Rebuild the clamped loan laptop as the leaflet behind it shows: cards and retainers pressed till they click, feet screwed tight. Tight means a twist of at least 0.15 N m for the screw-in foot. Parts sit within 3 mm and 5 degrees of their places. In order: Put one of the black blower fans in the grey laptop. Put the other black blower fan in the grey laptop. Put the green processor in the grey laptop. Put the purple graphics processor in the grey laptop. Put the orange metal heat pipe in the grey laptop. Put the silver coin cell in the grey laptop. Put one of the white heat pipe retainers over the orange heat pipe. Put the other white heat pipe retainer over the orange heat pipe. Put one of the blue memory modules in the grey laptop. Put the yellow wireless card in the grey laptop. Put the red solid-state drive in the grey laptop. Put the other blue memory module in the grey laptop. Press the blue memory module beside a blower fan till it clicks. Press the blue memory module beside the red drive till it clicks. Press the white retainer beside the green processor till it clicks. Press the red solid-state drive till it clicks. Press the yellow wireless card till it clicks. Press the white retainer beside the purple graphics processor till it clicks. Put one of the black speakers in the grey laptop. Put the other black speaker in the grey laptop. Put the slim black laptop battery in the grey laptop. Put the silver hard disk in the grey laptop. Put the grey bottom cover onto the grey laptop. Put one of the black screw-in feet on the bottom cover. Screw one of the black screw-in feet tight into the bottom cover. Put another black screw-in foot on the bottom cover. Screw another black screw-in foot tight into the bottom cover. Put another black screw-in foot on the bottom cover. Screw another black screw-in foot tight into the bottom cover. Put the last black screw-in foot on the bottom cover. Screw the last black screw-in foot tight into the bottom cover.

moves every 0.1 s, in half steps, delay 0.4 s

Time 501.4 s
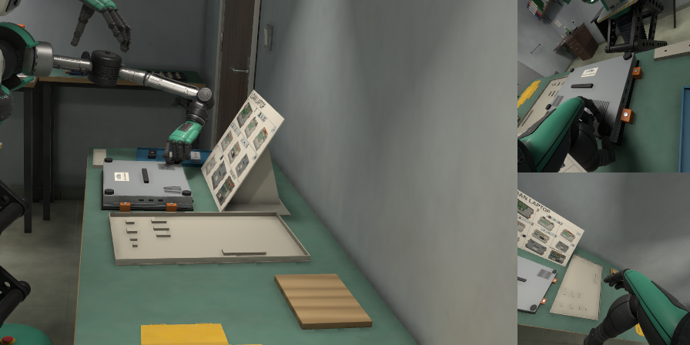C516 R413554683500600500600500494096t515488623i521606624m504606625r487607622l472604602e322527635 L451656799500600501547499588016t517474606i518432607m507455563r490457556l478458551e388592829

L498498501499412498500
L498498501499420498500m500500503r500500502l501500501e461476527
L498498499499424498500m500500506r500500504l500500503
L498498499498426499500m500500506r500501503l500500503
L498500499500426500500m500500505l500500503
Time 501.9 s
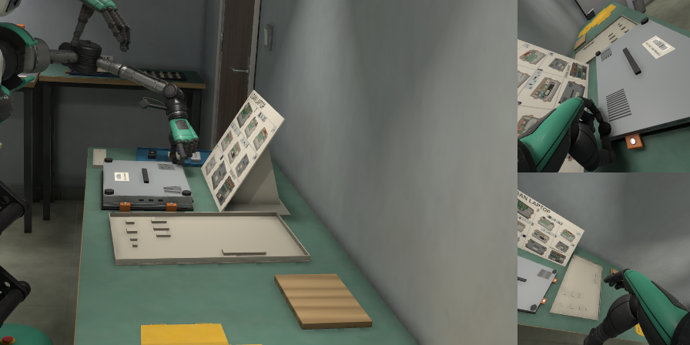C516 R413554683501600500600499494096t515488623i521606624m504606625r487607622l472604602e322528635 L451656800500600502449498586016t517475606i518432608m507456564r490458557l478459552e368588852

L498500501500422500500m500500504r500500502l501502504
L498500501500416500500r500500502
L500498500500410500500l501501503
L502498501502398501500i499500500r500500502
L500500500502386501500
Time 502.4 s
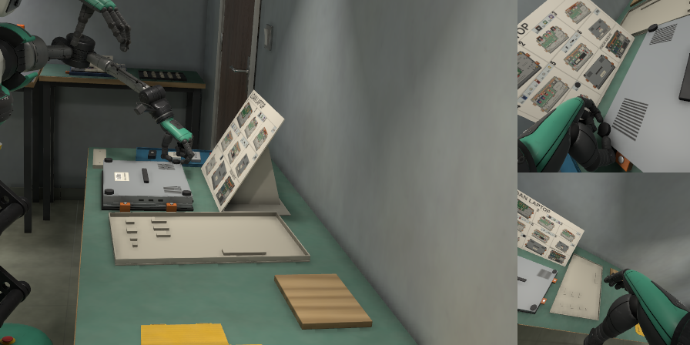C516 R413554683501600500600499494096t515488623i521606624m504606625r487607622l472604602e322528635 L450656800500600501405500533016t517475606i518432608m507456572r490459561l478459555e361584856

L498500499502380499500r500500502e576508436
L499500498502380501500
L499500498501380502500r500500502e573514419
L497502497501380502500r500501501
L497500495501380502500
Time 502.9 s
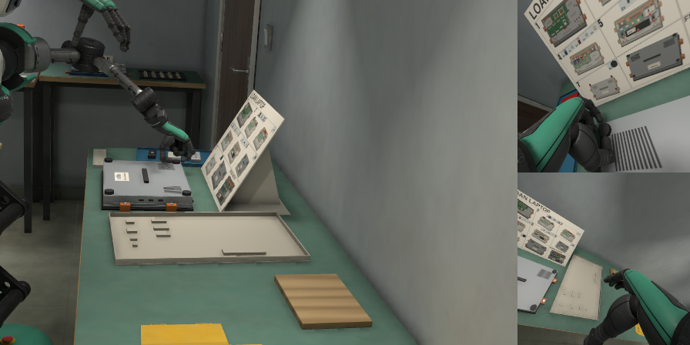C516 R413554683501600500600499493096t515488623i521606624m504606625r487607622l472604602e322528635 L450655800501600499417500445016t517475606i517432608m507456574r490459564l479461559e371586850

L497500495501384502500i500503500e548514420
L497500495499404502500i501505500e537492436
L499498498499430502500e524480453
L498498499499464502500i501505500
L500498500500496500500t500497499i500502499
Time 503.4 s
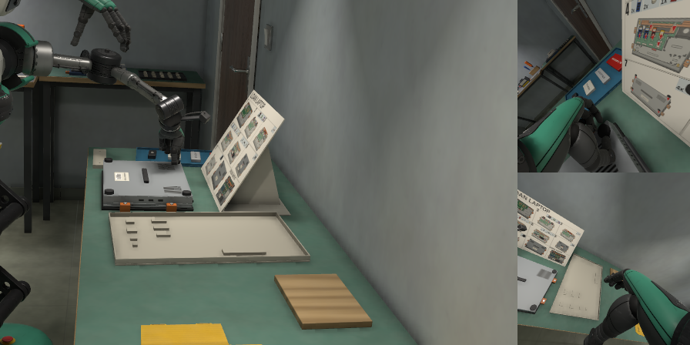C516 R413554682501600500600499493096t515488623i521606624m504606625r487607622l472604602e322527635 L450655800501600500511500401016t517475606i517432608m507456574r490460566l479461559e388591830

L498502499500524500500t500490497i501508496m500500498r500499498l500500499
L500500500500546500500t502482493i503514491m500500497r500500497l500500497
L499498502500574500500t502478490i504519488m500500497e482476543
L501500504500600500500t502479490m500500497r500500497
L501500504500610500500t503477489i504522487m500500497r500500497l501499498
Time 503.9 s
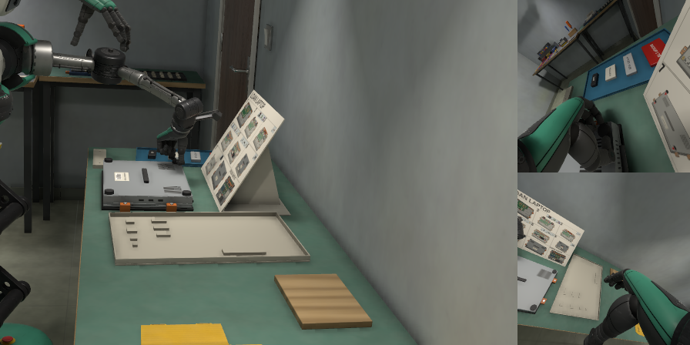C516 R413554683501600500600499493096t515488623i521606624m504606625r487607622l472604602e322527635 L449656800500600500548500412012t517473606i518437608m507456574r490460566l479461559e393589820

L501500504500612500500i504522486m500500497l501499498
L501500504500612500500m500500497r499500497l501499498
L501502504500612500500m500500497l500500498e434490573
L501502502500612500500t502477488m500500497r500499497l500500498
L501502502500612500500
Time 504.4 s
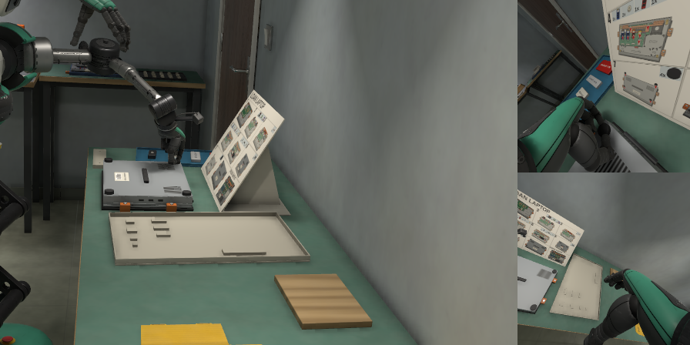C516 R413554682501600500600499493096t515488623i521606624m504606625r487607622l472604602e322527635 L450655800501600500470500405010t517471607i518437608m507456569r491460561l479460555e387584832

L501502502500608500500m500499498r500499498l500499498e439498545
L501502502500602500500
L501502502498590499500
L501502502498576499500m500500499r499498499
L501502502498568499500
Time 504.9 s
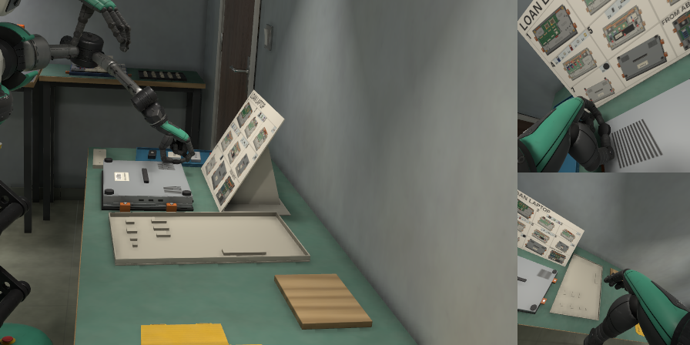C516 R413554683501600500600499493096t515488623i521606624m504606625r487607622l472604602e322527635 L450655800500600501405500467010t518471607i518437608m507456565r490459558l479459553e370582851

L501502502500566500500
L501502502500568500500
L502502501498568499500
L502502501498572501500e523536484
L502502501499588502500
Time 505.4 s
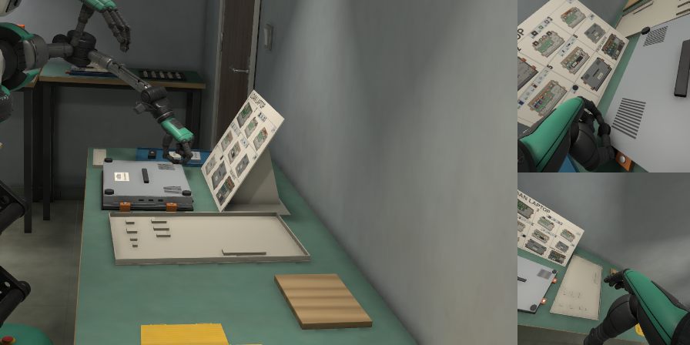C516 R413554682501600500600499493096t515488623i521606624m504606625r487607622l472604602e322528635 L450656800500600501414499551010t518471607i518436608m507455563r490457556l478458551e362582856

L500502500498600501500
L501502498498588501500
L499502498498564501500
L498502499500534500500
hold
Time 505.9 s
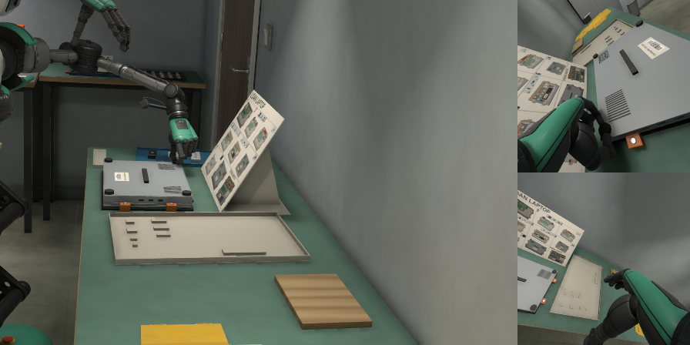C516 R413554683501600500600499493096t515488623i521606624m504606625r487607622l472604602e322527635 L451656800500600502460499592010t520470607i518436609m507455563r490457556l478458551e368588852

L498502501499502502500t496478487
hold
hold
Lt497484492i503517490
Lt499495498i501506498
